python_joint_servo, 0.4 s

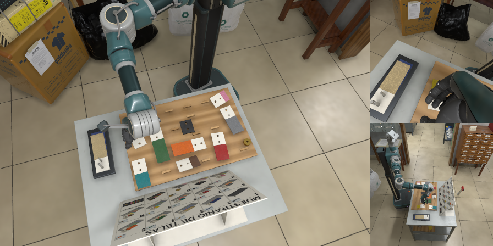R joints 68 87 -76 75 -102 104 12, 340 -649 136, 19 -37 -91, -92 27 -30, 21, tips 15 29 124, 21 65 126, 4 65 125, -12 65 122, -27 67 109. Torso joints 677. Base. Camera 694 -664 946, -35 25 -90, 53 85 3
arm.servo_j([1.192, 1.516, -1.331, 1.315, -1.776, 1.809, 0.213])
arm.gripper.move(0.021)
arm.move_thumb(0.015, 0.029, 0.124)
arm.move_index(0.021, 0.065, 0.126)
arm.move_middle(0.004, 0.065, 0.125)
arm.move_ring(-0.012, 0.065, 0.122)
arm.move_little(-0.027, 0.067, 0.109)
torso.move(0.677)
base.move(0.000, 0.000, 0.000)

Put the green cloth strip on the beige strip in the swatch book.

arm.servo_j([1.172, 1.528, -1.295, 1.255, -1.473, 1.782, 0.528])
